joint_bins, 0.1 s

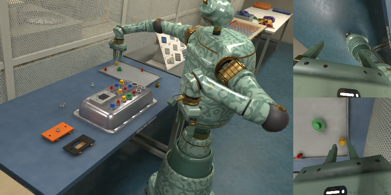R joints 84 72 -103 48 -100 83 -106, 403 -678 53, -1 0 -100, 83 -56 -1, 32. L joints 136 94 -121 136 136 -122 85, 294 382 211, 0 0 -100, 0 -100 0, 110. Torso joints 368. Base. Camera 729 1237 839, -26 -84 -48, -97 21 15

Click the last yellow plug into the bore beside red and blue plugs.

128 128 128 128 128 128 128 75 128 128 128 128 128 128 128 255 128 128 128 128
